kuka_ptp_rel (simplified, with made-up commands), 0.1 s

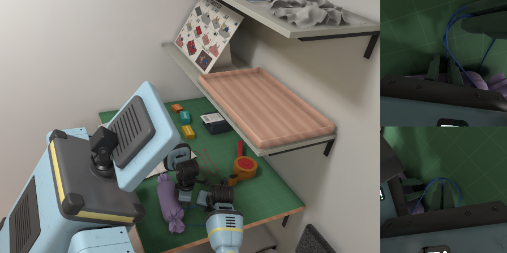R joints 106 33 -66 106 -92 79 14, 510 -43 864, 4 50 -86, 82 -51 -26, 2. L joints 119 16 -84 105 -94 96 58, 449 12 832, 0 0 -100, -49 -87 0, 18. Torso joints 303. Base. Camera 25 -762 1861, 39 72 -58, 90 -43 7

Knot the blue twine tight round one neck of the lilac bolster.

R: GRIP(3.9)
L: PTP_REL {A1 0.03, A2 -0.01, A3 0.02, A4 0.03, A5 0.02, A6 0.03, A7 0.05}
L: GRIP(0.0)
